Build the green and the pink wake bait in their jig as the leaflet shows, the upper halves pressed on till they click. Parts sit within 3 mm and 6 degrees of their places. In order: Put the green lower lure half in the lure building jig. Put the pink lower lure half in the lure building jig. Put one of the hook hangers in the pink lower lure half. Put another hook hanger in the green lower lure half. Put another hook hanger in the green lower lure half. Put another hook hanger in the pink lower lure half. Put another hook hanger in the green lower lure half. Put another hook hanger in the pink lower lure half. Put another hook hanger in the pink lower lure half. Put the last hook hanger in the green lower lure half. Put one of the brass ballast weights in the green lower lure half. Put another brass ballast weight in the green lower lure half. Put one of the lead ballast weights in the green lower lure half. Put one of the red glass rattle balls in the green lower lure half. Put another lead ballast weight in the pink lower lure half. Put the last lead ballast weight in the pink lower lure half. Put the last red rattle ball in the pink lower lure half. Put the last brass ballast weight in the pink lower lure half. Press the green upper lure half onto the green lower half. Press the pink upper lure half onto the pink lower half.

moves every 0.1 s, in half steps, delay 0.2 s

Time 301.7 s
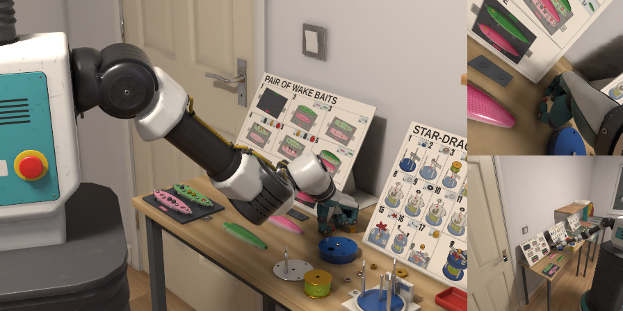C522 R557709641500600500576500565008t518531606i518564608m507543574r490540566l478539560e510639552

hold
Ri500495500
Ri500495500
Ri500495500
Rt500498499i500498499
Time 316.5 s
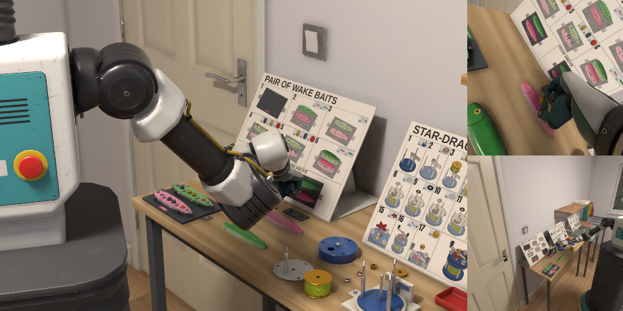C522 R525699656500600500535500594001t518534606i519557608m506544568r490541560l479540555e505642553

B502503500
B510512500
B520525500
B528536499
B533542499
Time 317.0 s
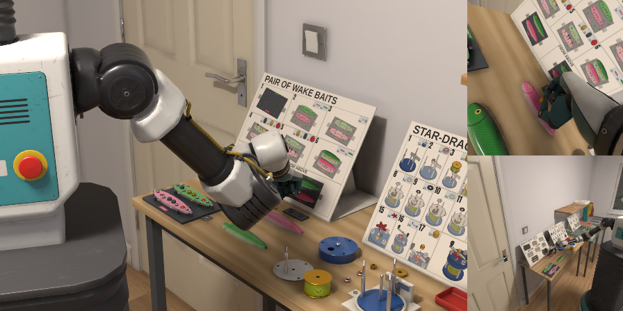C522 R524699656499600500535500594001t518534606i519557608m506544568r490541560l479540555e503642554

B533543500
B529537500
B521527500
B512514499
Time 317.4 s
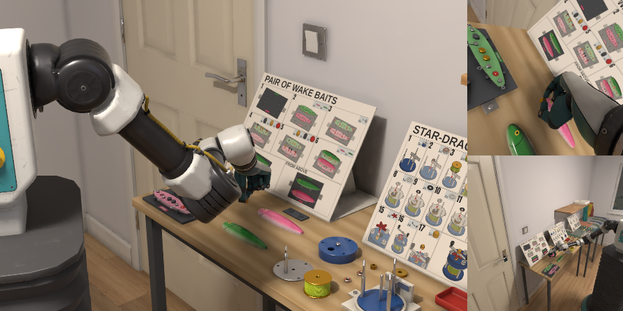C522 R503698666500600500535500594001t518534606i519557608m506544568r490541560l479540555e484643563

hold
hold
hold
hold
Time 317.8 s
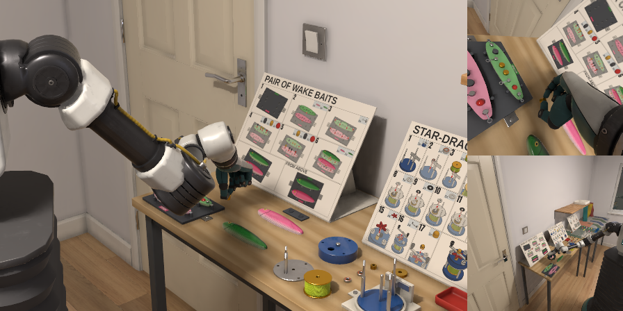C522 R496699670500600500535500594001t518534606i519557608m506544568r490541560l479540555e476642566

hold
hold
hold
hold
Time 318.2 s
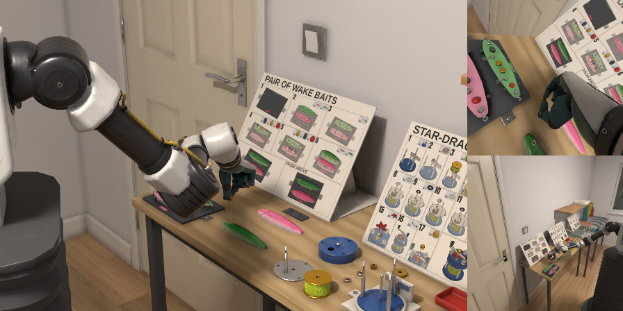C522 R497699669500600500535500594001t518534606i519557608m506544568r490541560l479540555e476642566

hold
hold
R471488508498500496500
R441482518498502494500
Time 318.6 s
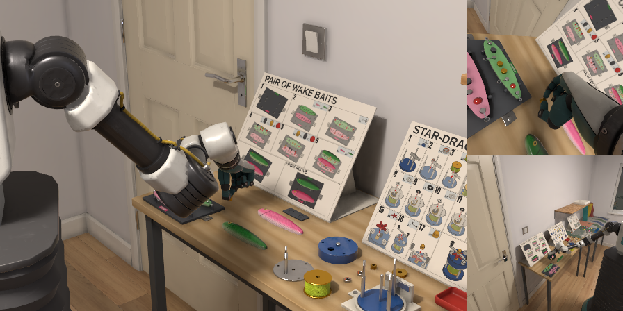C522 R496699669500600500535500594001t518534606i519557608m506544568r490541560l479540555e476642567

R410486530497502492500
R398492536497502490500
R387496539495502490500
R387496539495502488500
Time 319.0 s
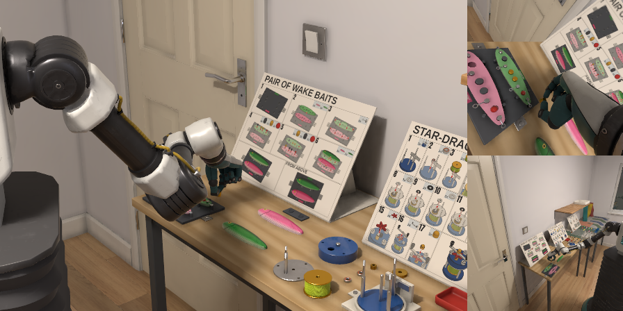C522 R487697673503600499536500593001t518535606i519556608m506544568r490541560l479540555e468646570

R391496537497502488500
R396500536497500490500
R418512527497500492500
R447520517498500494500
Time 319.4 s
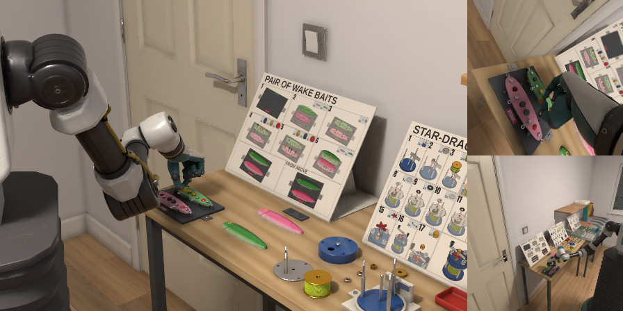C522 R464697681511599496538500593000t518535606i519556608m506544568r490541560l479540555e445651580

R476516506
hold
R500498496
hold
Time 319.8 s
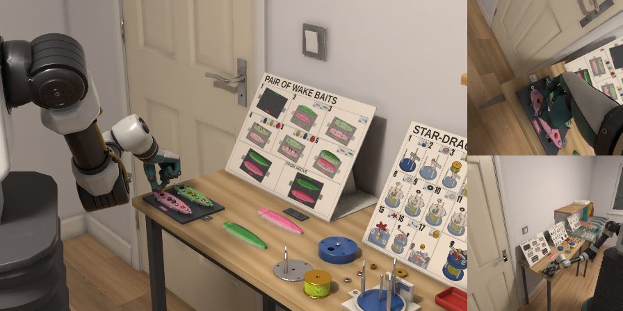C522 R452700685516599494538500593000t518535606i519556608m506544568r490541560l479540555e433650585

hold
hold
R496496500
hold
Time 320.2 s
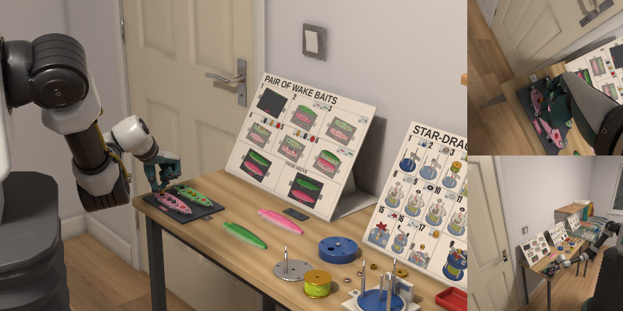C522 R452701685515599494538500593000t518535606i519556608m506544568r490541560l479540555e433650585

R498498498
R498500498
R498502498
R498504498
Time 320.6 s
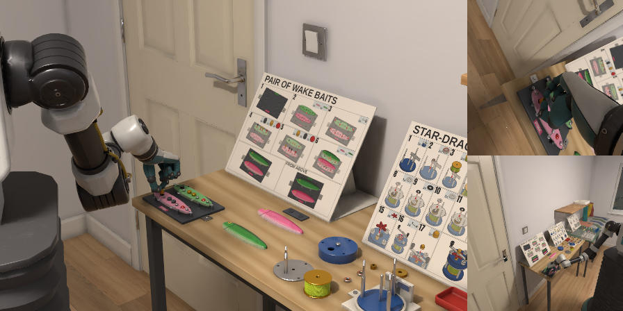C522 R452701686515599494538500593000t518535606i519556608m506544568r490541560l479540555e433650585

R498508498
R498510498
hold
hold
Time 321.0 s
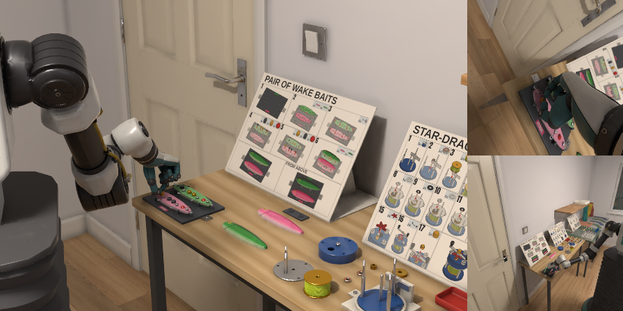C522 R452703685515599494538500593000t518535606i519556608m506544568r490541560l479540555e433650585

hold
hold
hold
hold
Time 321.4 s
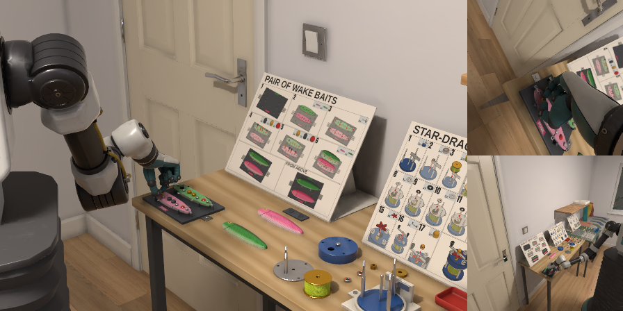C522 R452703686515599494538500593000t518535606i519556608m506544568r490541560l479540555e433650586

hold
hold
hold
hold
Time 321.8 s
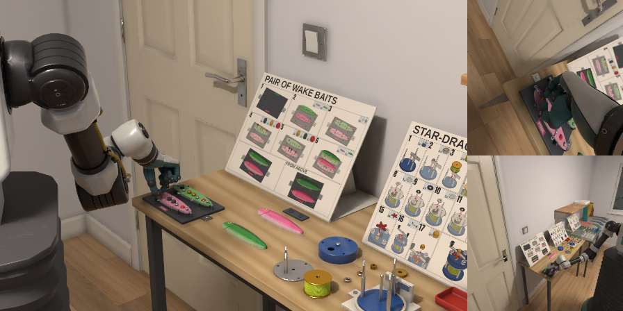C522 R452703686515599494538500593000t518535606i519556608m506544568r490541560l479540555e433650586

Rt501502500i500498499
Rt500501500i500499500
Rt500499500i500501500
Rt500496500i500504500
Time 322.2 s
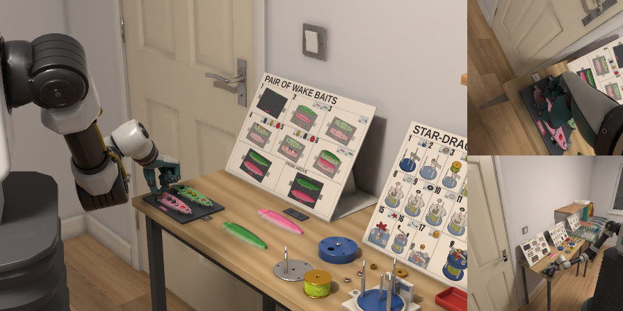C522 R452703686515599494538500593001t518534606i519556608m506544568r490541560l479540555e433650586

Rt500495500i500505500
Rt500497500i499506500m500500502r500500502l500500502
Rm500500504r500499503
Rm500500505l500500503
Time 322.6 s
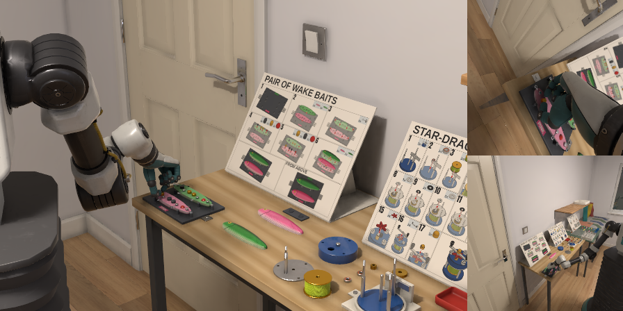C522 R452703686515599494538500593006t518531606i519561608m506544568r490541560l479540555e433650586

R500494498m500500504r500500502
R500480498r500500502l500500502
R500466498r500500502
R498462498m500500501r500500502
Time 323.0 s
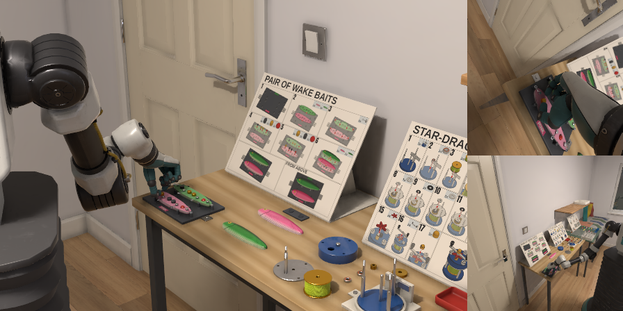C522 R452703686515599494538500593008t518530606i518564608m506543573r490540563l478540558e433650586

R498466496
R498478498l501499501
hold
hold
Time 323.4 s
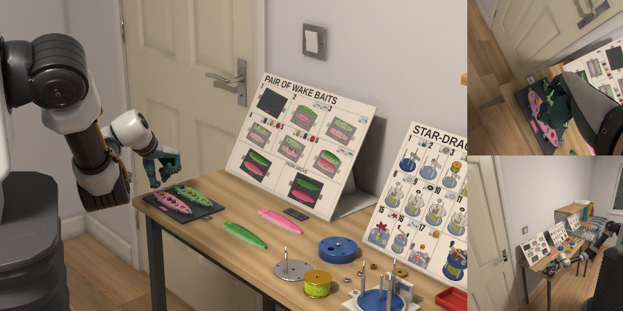C522 R452696685516599494538500593008t518530606i518564608m506543574r490540566l478540559e434650585

R498496498
hold
Rt500497504i498504505
Rt500486514i497516515
Rt501474518i497532516
Rt499465512i499535508
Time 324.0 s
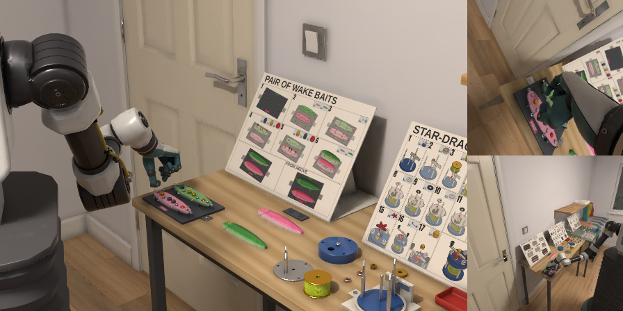C522 R452696685515599494538500593011t518528609i517567612m506543574r490540566l479539560e434650585

Rt499471503
Rt497484498i501509498
Rt498494498
hold
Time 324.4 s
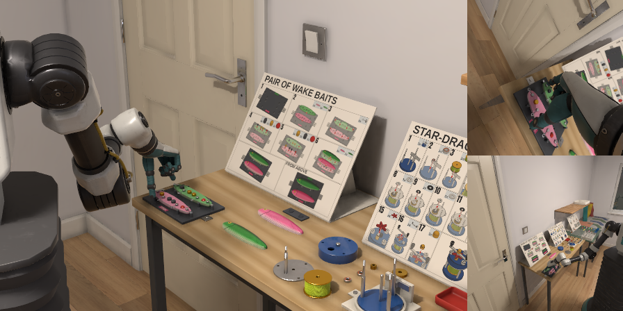C522 R452696685515599494538500593068t517491624i515605624m506543574r490540566l479539560e434650585

hold
R517486479500508500500t500512501i500493500
R541476458502514502500t500517502i500488501
R564480438502518506500t500516501i500488500
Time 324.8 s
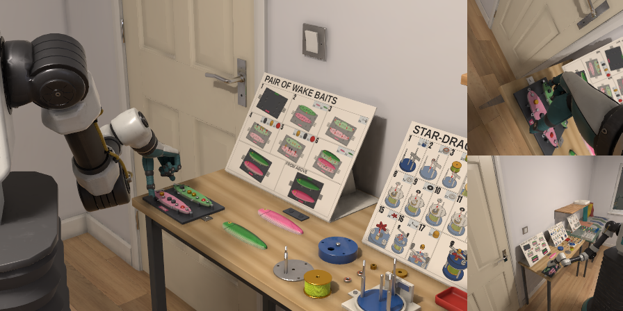C522 R452696685515599494538500592069t515488623i515602625m506543574r490540566l479539560e434650585

R579490425504520506500t500513500i500489500
R585496417504522506500t500512500i500489500
R585496417504524506500t500506500i500488500
R585496419504524506500t500504500i500496500
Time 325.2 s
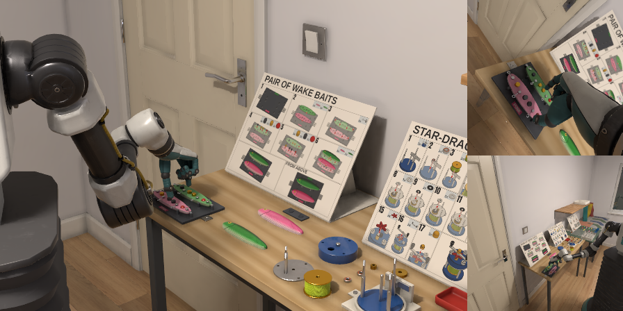C522 R466693672511599494550499586041t515508624i515586626m506543574r490540566l479539560e445653575

R585496419504522506500t500503500i500496500
R585496419504522506500
R585496419504522506500t500503500
R583504419504522506500t500503499i500496499
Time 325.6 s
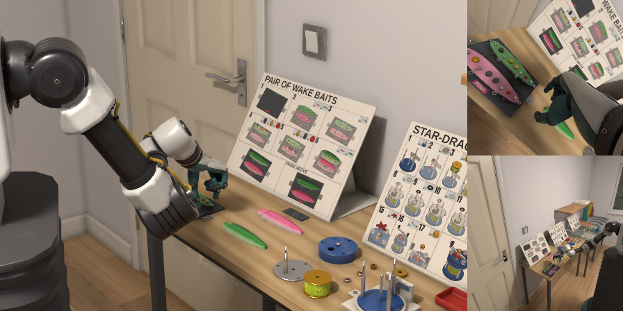C522 R484693655505600496564500577031t515515625i515578626m506543574r490540566l479539560e467651559

R575512425504522504500t500502500i500499500
R554530445504520504500
R528542472504514504500
R511532489502508502500i500501500
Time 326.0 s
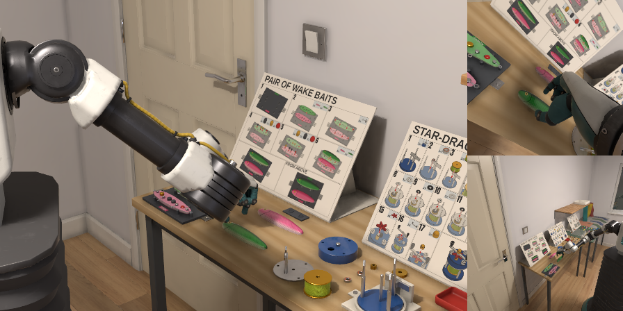C522 R501696639502600499575500566026t515518624i515575625m506543574r490540566l479539560e491634545

hold
hold
R498498500
hold
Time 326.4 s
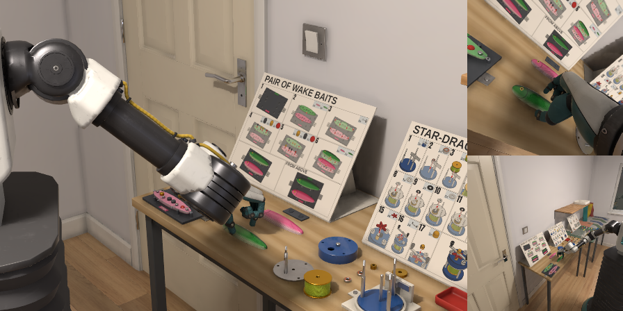C522 R503701637500600500579500562027t515518625i515576626m506543574r490540566l479539560e491634542

hold
hold
R498498502
hold
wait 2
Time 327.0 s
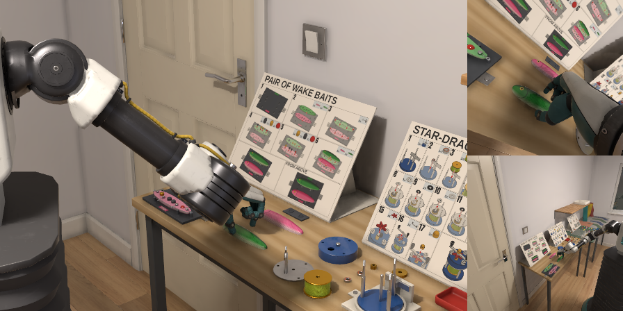C522 R503701637500600500579500562027t515518625i515577626m506543574r490540566l479539560e491634542

R498502500
R498508502
R498512502
R498510502
R498508500
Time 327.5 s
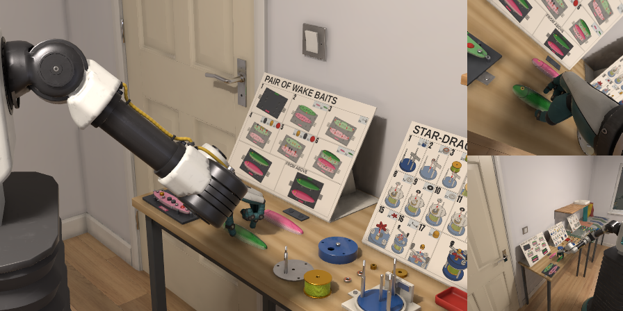C522 R503703637500600500579500562027t515518625i515577626m506543574r490540566l479539560e489635542

R498504500
hold
hold
hold
